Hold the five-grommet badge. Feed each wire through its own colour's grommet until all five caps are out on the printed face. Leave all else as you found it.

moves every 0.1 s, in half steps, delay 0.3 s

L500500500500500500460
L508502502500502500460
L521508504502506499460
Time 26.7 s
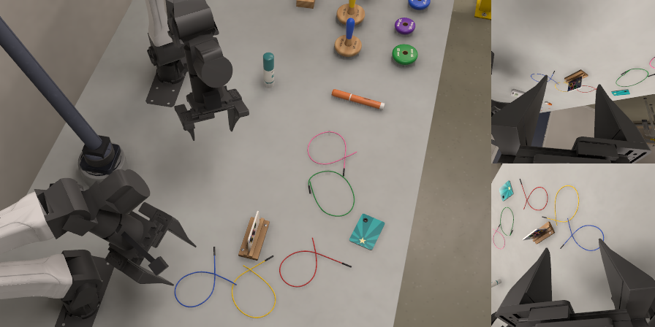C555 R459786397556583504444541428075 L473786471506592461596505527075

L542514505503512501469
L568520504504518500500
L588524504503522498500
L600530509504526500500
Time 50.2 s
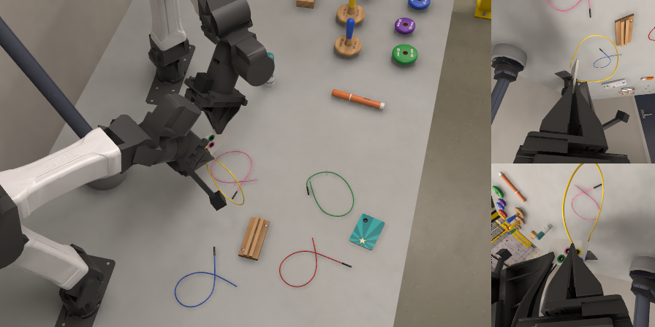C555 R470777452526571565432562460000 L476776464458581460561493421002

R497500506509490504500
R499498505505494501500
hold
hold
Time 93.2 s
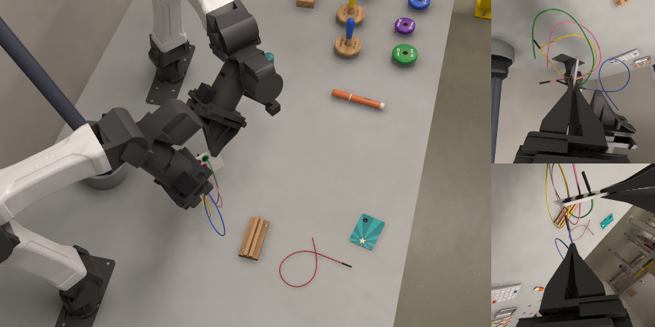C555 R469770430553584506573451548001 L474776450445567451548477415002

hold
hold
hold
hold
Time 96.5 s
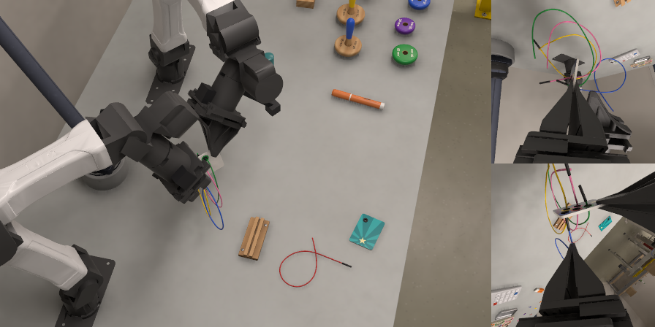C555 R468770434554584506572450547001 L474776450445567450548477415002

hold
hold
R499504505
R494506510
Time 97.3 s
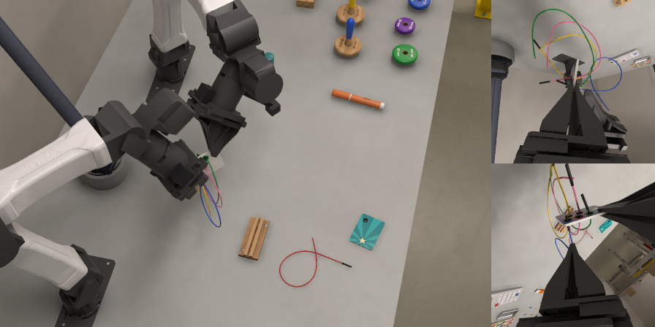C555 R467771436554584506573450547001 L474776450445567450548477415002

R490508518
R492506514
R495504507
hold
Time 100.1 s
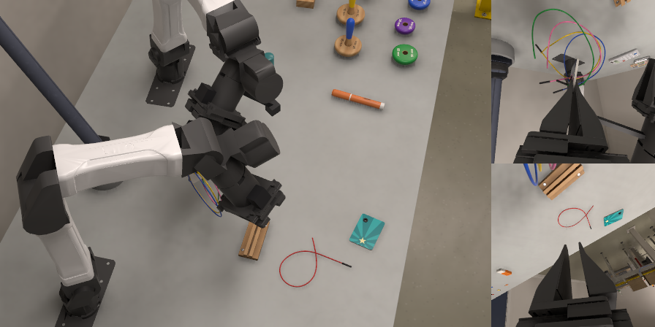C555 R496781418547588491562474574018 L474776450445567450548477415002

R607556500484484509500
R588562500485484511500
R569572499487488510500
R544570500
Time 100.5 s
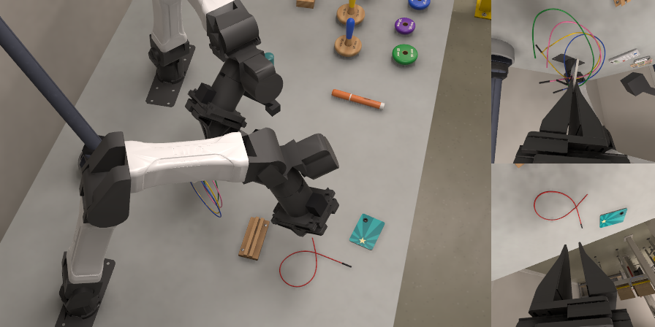C555 R518791416544589487555484582018 L474776450445567450548477415002

R521556500495496503500
R507534500
R503520498
R501510497498500501500
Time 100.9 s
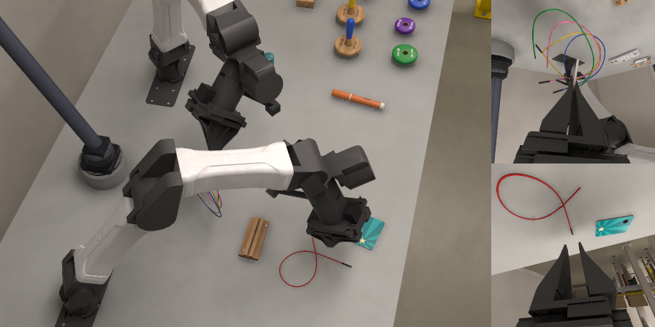C555 R529803417541590485550492586018 L474776450445567450548477415002

hold
hold
R495512499
R487522501498502501500
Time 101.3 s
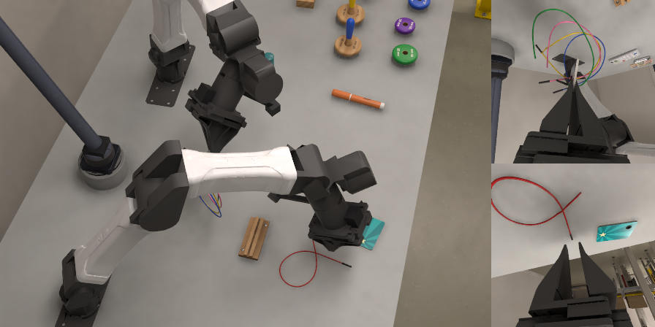C555 R530806417541590485550492587018 L474776450445567450548477415002

R479530503
R479530508499504498500
R485532506
R494530501
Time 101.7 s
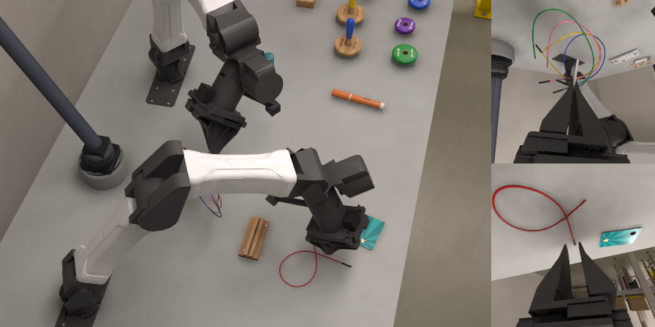C555 R528809417540590484550493586018 L474776450445567450548477415002

R500526500
R503522501
hold
R502510499
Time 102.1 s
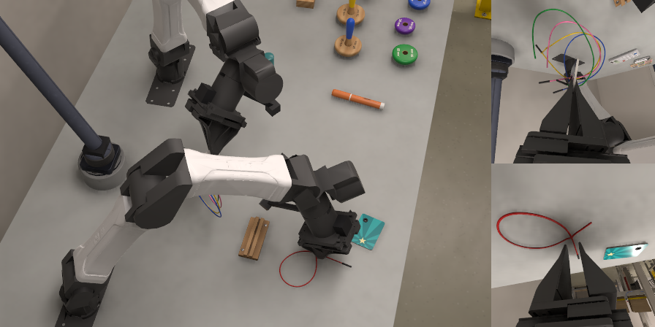C555 R525816418540590483551494586018 L474776450445567450548477415002

hold
hold
R500510500500502500497
R498512501
R498512501500500500497
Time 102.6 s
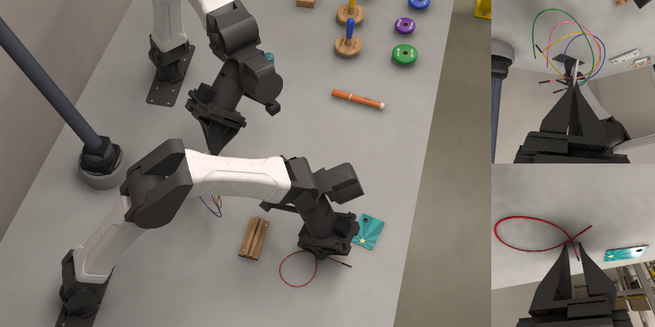C555 R525817418540590484551493586018 L474776450445567450548477415002

hold
R498512501499502503497
hold
R497512499501502502497
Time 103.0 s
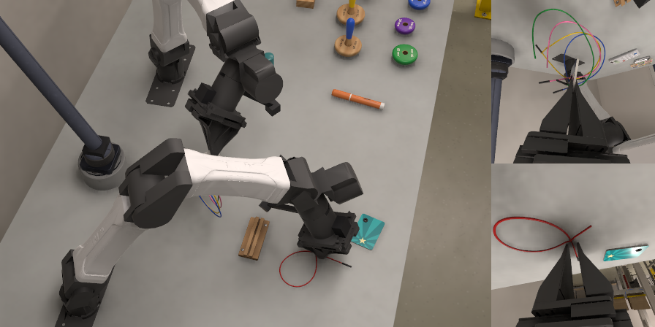C555 R525817419541590484550493586013 L474776450445567450548477415002

hold
R496512500499500503497
hold
hold
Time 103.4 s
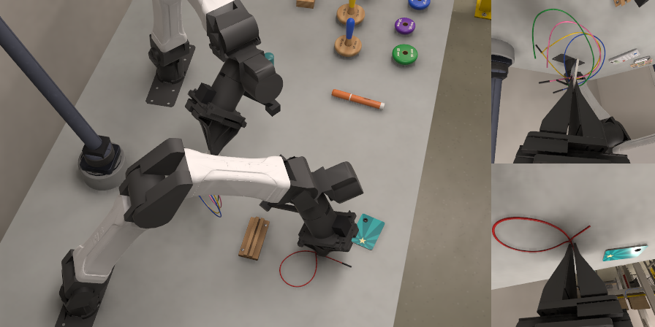C555 R525817419541590484551492586004 L474776450445567450548477415002

hold
hold
hold
hold
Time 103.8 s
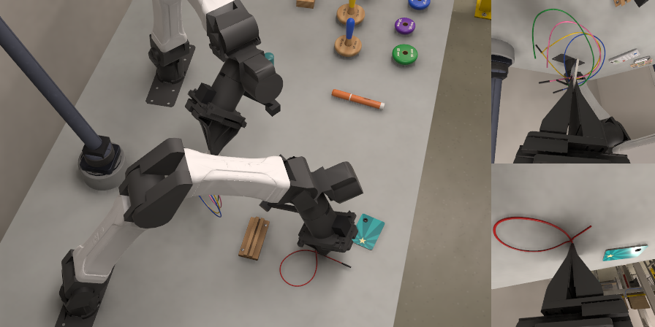C555 R525817419541590483551493586000 L474776450445567450548477415002

hold
hold
hold
hold
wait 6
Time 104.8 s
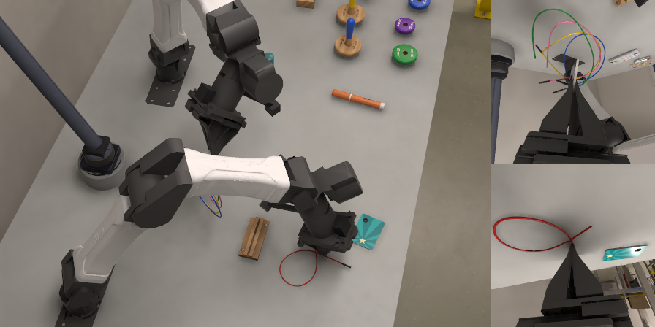C555 R525817419541590483551493586000 L474776450445567450548477415002

R498498501501500502500
R499480503500500500500
R499452503
R498426501500498500500
R491414501497484502500
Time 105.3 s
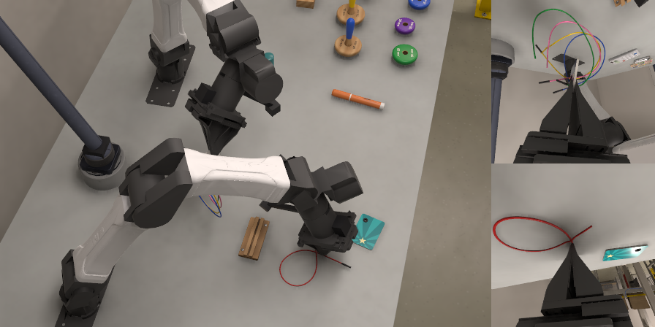C555 R525816419541590483551493586000 L474776450445567450548477415002

R479418500493466504500
R465432500489448509500
R456446500487436510500
R454454501486430508500
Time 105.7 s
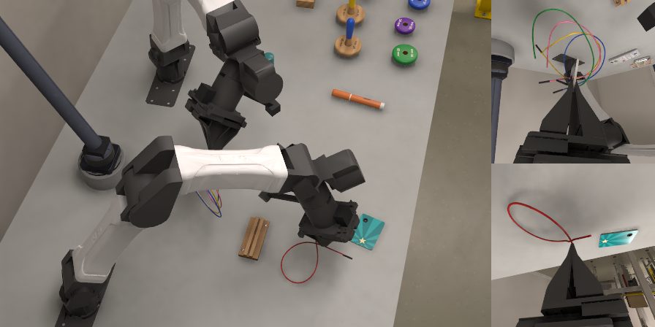C555 R525805419542590484548493588000 L474776450445567450548477415002

R454458501485428506500
R454462501485428506500
R453464500486428504500
R454466501488428503500
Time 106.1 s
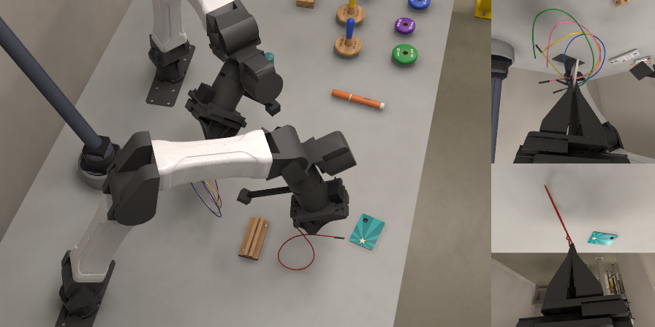C555 R518794419541591493512503599000 L474776450445567450548477415002

R453466502487428501500
R454466504486428499500
R454466504486428496500
R455466503488428495500
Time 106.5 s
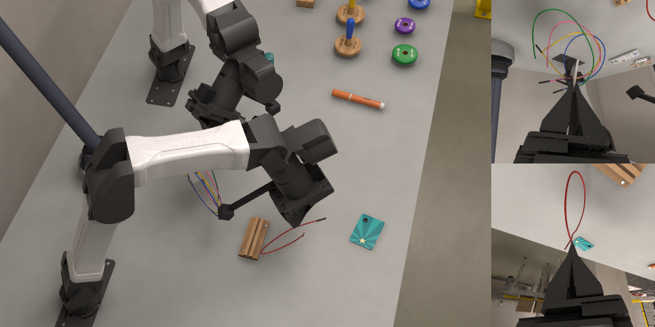C555 R510787419540592503465512593000 L474776450445567450548477415002

R456466500487426494500
R455468498488426491500
R452468498489428490500
R451466499489430490500
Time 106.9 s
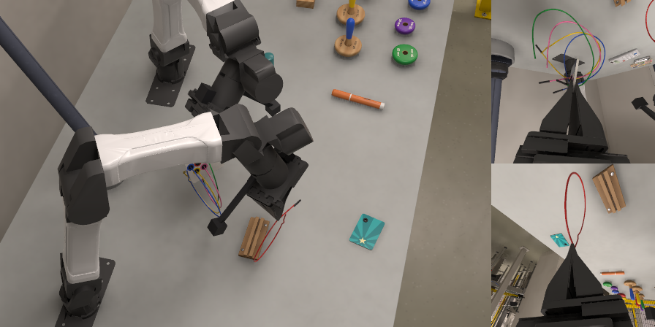C555 R501781419538592513428520566000 L474776450445567450548477415002

R449464500490428487500
R452464501491428484500
R453464502490428483500
R454466501492430482500
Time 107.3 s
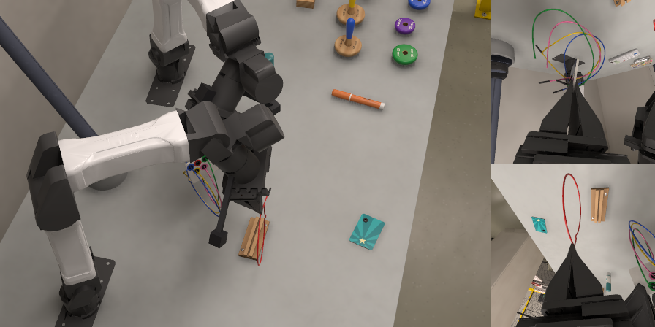C555 R494775419536591522409528530000 L474776450445567450548477415002

R454468501492434482500
R456478512494444482500
R459490524496456486500
R464506533499472494500
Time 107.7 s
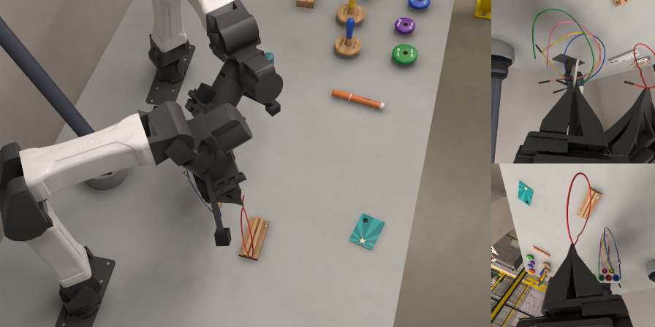C555 R485767419532589533411540480000 L474776450445567451548477415002

R469516539
R478518538
R485518534
R492510521
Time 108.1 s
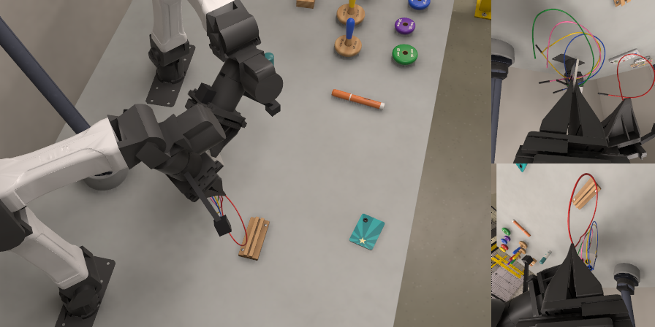C555 R477765422529587540424546453000 L474776450445567450548477415002

R496504509
hold
hold
hold
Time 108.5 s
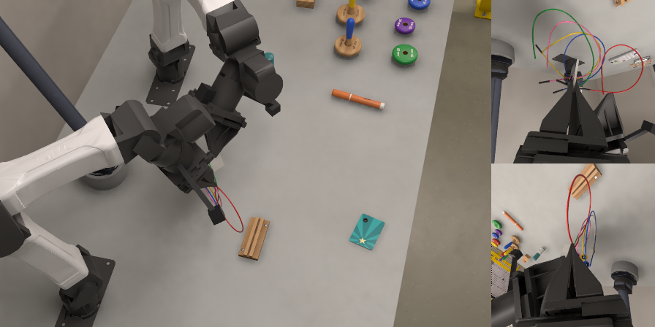C555 R473768429528587541426546452000 L474776450445567450548477415002

hold
hold
hold
R499500503
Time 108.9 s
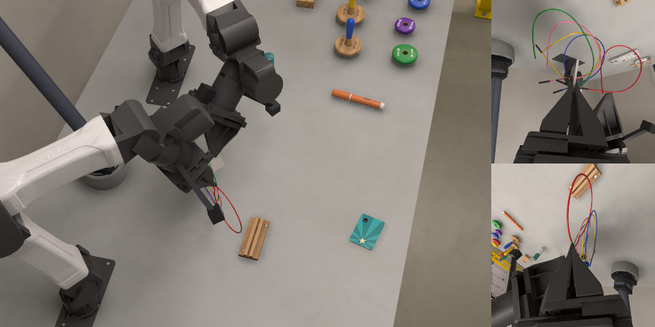C555 R473769429527587541426546451000 L474776450445567450548477415002

R499502505
R498502508
R497500511
R498500508
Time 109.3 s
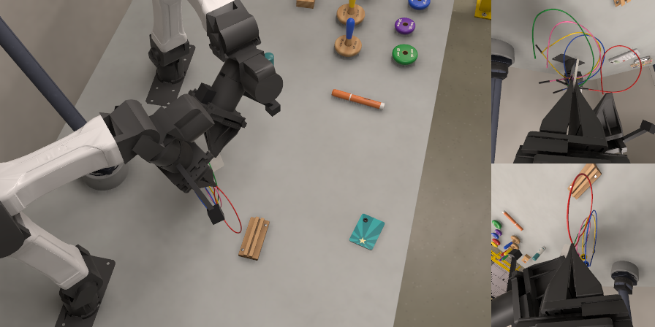C555 R473769429527587541426546451000 L474776450445567450548477415002

hold
hold
hold
hold
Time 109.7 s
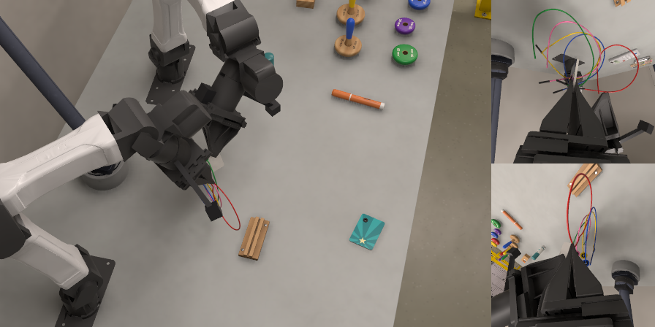C555 R472769431527587541426546452000 L474776450445567450548477415002

R503498501
R504498502
hold
hold
hold
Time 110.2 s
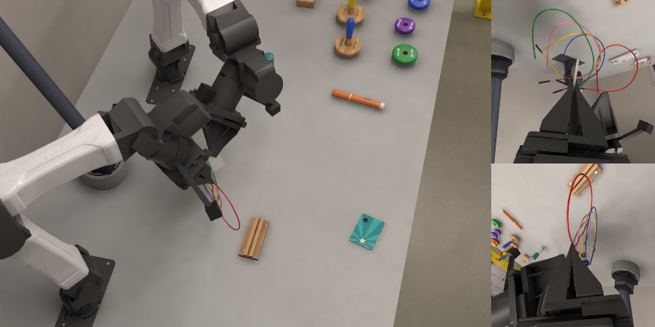C555 R472769431527587541426546451000 L474776450445567450548477415002

hold
R504496502
hold
hold
hold
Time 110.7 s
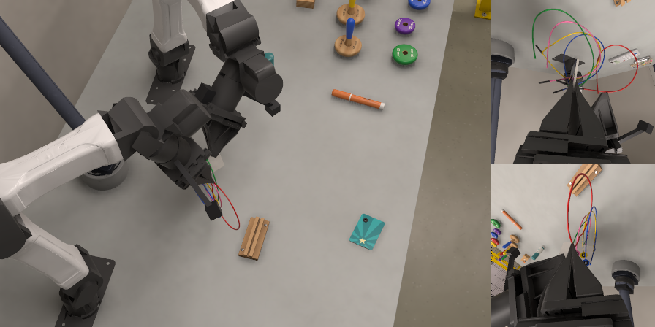C555 R472769431527587541426546451000 L474776450445567450548477415002

hold
hold
R503500501
R502500503
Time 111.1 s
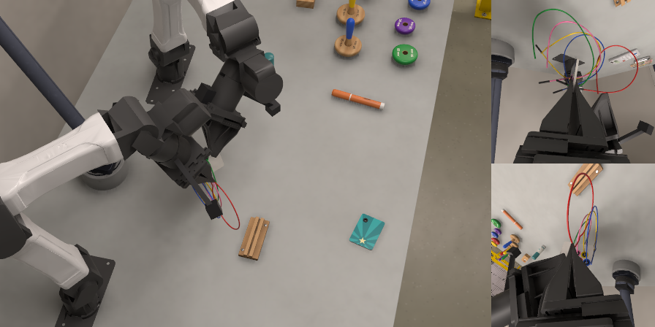C555 R472769432527587541426546452000 L474776450445567450548477415002

R501500506
R500500507
R500500507
R500502507
hold
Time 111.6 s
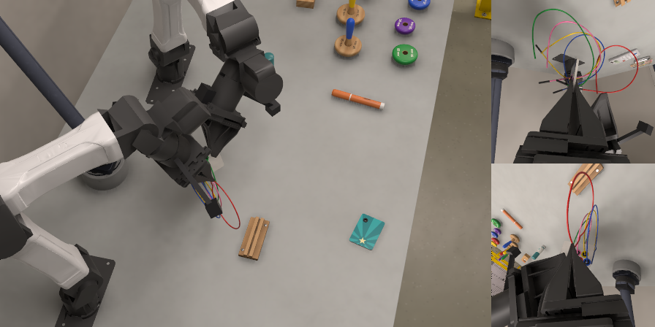C555 R472769432528587541426546452000 L474776450445567451548477415002

hold
hold
hold
hold
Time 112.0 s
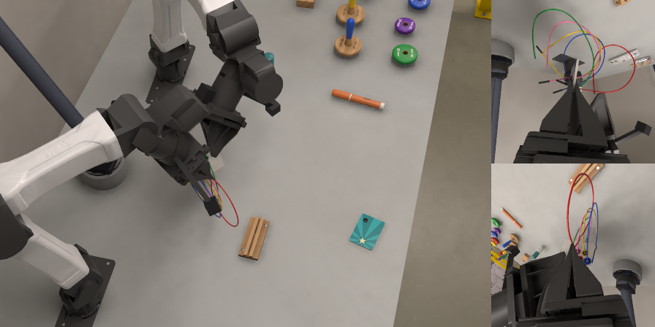C555 R472769433528587541426546452000 L474776450445567451548477415002

hold
R497502506
R493506511
R491506517
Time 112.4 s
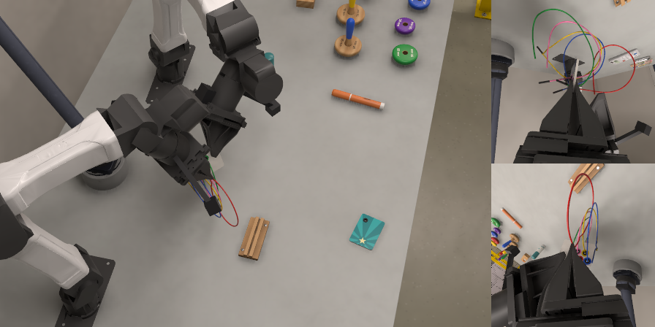C555 R472769433528587541426546452000 L474776450445567451548477415002

R491506519
R489506520
R489506520
R491506519
